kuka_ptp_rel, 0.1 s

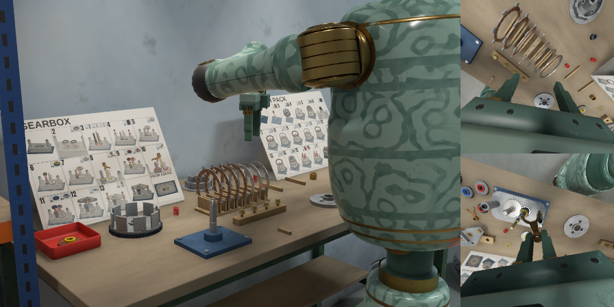R joints 96 83 -95 128 120 -104 50, 347 -365 204, -1 0 -100, -47 88 0, 17. L joints 84 7 -76 78 117 -123 -39, 497 -3 207, 1 0 -100, 49 -87 0, 70. Torso joints 357. Base. Camera -512 984 466, 73 -65 -22, -67 -75 0

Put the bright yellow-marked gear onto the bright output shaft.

R: PTP_REL {A1 0.02, A2 0.13, A3 0.02, A4 0.15, A5 -0.01, A6 -0.01, A7 0.02}
R: GRIP(0.3)
L: PTP_REL {A1 0.04, A2 0.06, A3 -0.05, A4 0.22, A5 0.06, A6 -0.01, A7 0.18}
SET_base({forward -1.1, left -11.6, turn_left 0.00})
